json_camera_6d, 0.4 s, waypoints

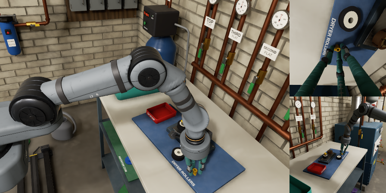R 196 286 861, 14 75 64, -11 -63 77, 27. Base. Camera 1602, 7 -81 -58
{"arm": {"position": [0.196, 0.286, 0.861], "rotation": [-0.984, 0.178, 0.010, -0.106, -0.635, 0.765], "gripper": 0.027}, "base": [0.000, 0.000, 0.000]}

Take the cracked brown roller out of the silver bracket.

{"arm": {"position": [0.216, 0.205, 0.865], "rotation": [-0.985, 0.173, 0.008, -0.105, -0.638, 0.763], "gripper": 0.067}, "base": [0.000, 0.000, 0.000]}
